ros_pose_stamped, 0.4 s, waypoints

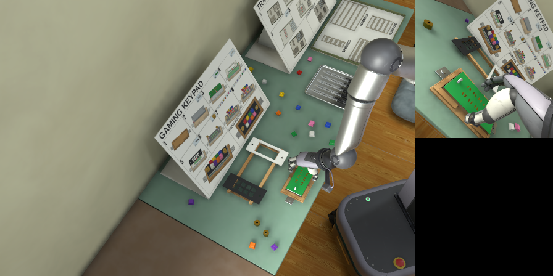R 449 -75 36, 0 -1 -100, 69 -72 1, 63, tips 12 2 105, 20 77 105, 6 77 106, -8 34 55. Base. Camera 776 497 1312, -5 -53 -85, -96 25 -10
pose: {position: {x: 0.4491, y: -0.0753, z: 0.0362}, orientation: {x: 0.927, y: 0.374, z: -0.001, w: 0.004}}
gripper: {position: 0.0625}
thumb: {thumb_x: 0.0124, thumb_y: 0.0019, thumb_z: 0.1049}
index: {index_x: 0.0201, index_y: 0.0771, index_z: 0.1054}
middle: {middle_x: 0.0059, middle_y: 0.0771, middle_z: 0.1055}
ring: {ring_x: -0.0084, ring_y: 0.0338, ring_z: 0.0552}
base: {forward: 0.0000, left: 0.0000, turn_left: 0.000}

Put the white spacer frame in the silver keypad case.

pose: {position: {x: 0.4534, y: -0.0820, z: 0.0618}, orientation: {x: 0.898, y: 0.441, z: -0.001, w: 0.004}}
gripper: {position: 0.0626}
thumb: {thumb_x: 0.0125, thumb_y: 0.0024, thumb_z: 0.1049}
index: {index_x: 0.0200, index_y: 0.0773, index_z: 0.1054}
middle: {middle_x: 0.0058, middle_y: 0.0773, middle_z: 0.1055}
ring: {ring_x: -0.0084, ring_y: 0.0334, ring_z: 0.0548}
